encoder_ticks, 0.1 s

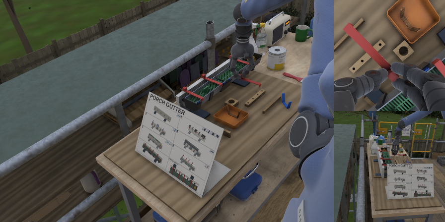R joints 23 131 -70 96 -44 33 73, 204 -996 189, 2 0 -100, 100 8 2, 5, tips 0 -14 176, 15 12 178, -15 16 178. Torso joints 691. Base. Camera 348 389 1050, 15 -78 -61, -99 -9 -13
2305,3537,1254,3141,1546,2425,2881,5,0,-14,176,15,12,178,-15,16,178,691,0,0,2048

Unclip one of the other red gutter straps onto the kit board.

2348,3542,1196,3192,1571,2386,2890,0,0,20,156,15,-14,164,-15,-11,165,691,0,0,2048
